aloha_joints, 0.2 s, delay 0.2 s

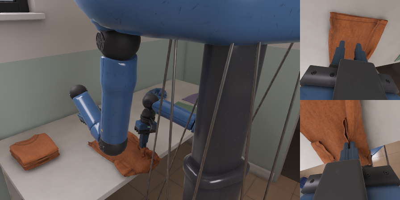R joints -43 -2 107 8 -100 38, 325 54 861, -3 17 -98, 11 -98 -18, 3. L joints 15 4 107 21 -107 17, 473 243 911, 15 -31 -94, 40 -85 35, 26. Torso joints 732. Base. Camera -504 365 1484, 85 -35 -40, -38 -93 2
[0.263, 0.077, 1.875, 0.364, -1.867, 0.298, 0.28, -0.743, -0.034, 1.875, 0.148, -1.740, 0.664, 0.04, 0.732, 0.000, 0.000, 0.000]

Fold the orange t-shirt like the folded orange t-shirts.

[0.263, 0.077, 1.875, 0.364, -1.868, 0.299, 0.28, -0.839, 0.021, 1.760, 0.049, -1.733, 0.818, 0.06, 0.732, 0.000, 0.000, 0.000]
